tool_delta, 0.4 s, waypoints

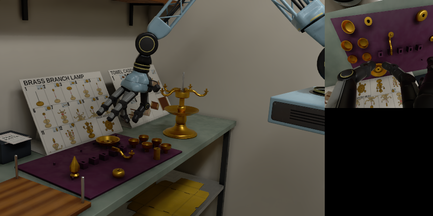R -100 329 1247, -17 99 0, -69 -11 -71, 15, tips 0 -20 176, 30 124 157, 0 18 178, -30 125 157. Camera 476, 1 23 97, 100 -5 0

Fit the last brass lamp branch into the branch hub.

R520560567497500480499t500500500i500500500m500500500r500500500
